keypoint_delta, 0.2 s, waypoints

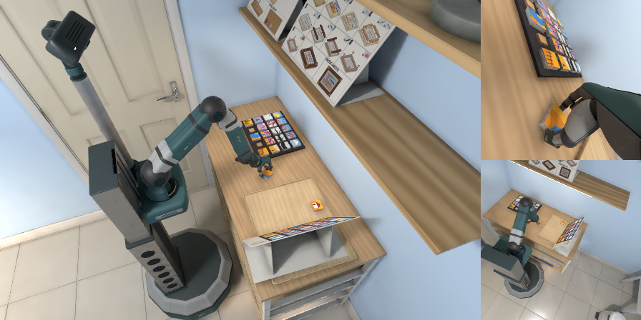R 70 1211 941, 18 97 -16, 69 0 72, 30, tips 15 15 125, 15 76 126, 7 44 67. Base. Camera 1227, -4 76 65, 100 6 0

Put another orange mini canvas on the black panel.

R518496494465507554457507517t500505500i500495499m500500500 B500500500
